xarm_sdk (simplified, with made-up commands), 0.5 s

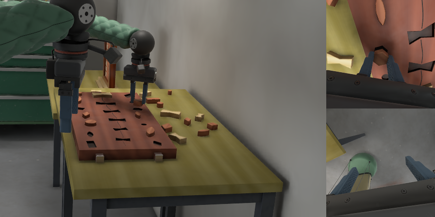R 493 -465 234, 0 0 -100, 0 -100 0, 110. L 645 391 35, 0 1 -100, -97 22 0, 30. Base. Camera 605 -1499 568, 7 96 -28, 100 -5 8
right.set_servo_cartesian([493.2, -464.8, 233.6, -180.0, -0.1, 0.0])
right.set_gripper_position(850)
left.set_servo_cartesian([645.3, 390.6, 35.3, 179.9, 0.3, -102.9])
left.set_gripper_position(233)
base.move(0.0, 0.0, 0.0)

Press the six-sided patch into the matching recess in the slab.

right.set_servo_cartesian([492.3, -465.4, 233.7, -180.0, -0.1, 0.0])
left.set_servo_cartesian([644.8, 390.2, 6.1, 179.8, 0.2, -103.0])
left.set_gripper_position(0)
base.move(-0.1, 0.0, 0.0)
